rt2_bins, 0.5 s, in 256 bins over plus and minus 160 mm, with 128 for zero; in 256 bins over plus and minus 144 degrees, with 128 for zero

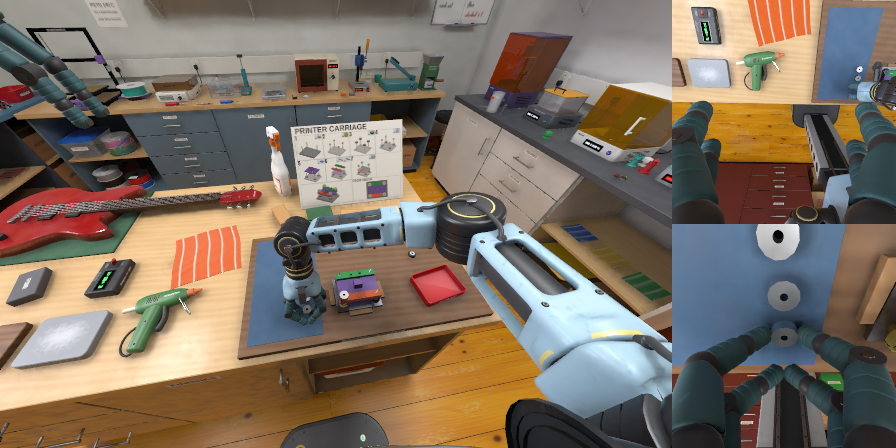R 373 17 905, -29 0 -96, -1 -100 0, 19, tips 18 -17 131, 19 18 131, -19 7 128, -19 -8 128. L 476 305 1351, 0 0 -100, 0 -100 0, 112, tips 19 66 131, 19 -66 131, -19 -66 131, -19 66 131. Base. Head -10 45. Camera 134 -13 1449, 69 -12 -71, -17 -98 0

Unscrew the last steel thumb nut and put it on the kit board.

0 133 118 178 128 128 83 184 128 124 128 128 132 128 128 139 130 128 117 130 128 128 128 128 128 128 0 128 128 128 128 128 128 128 128 128 128 128 128 128 128 128 128 128
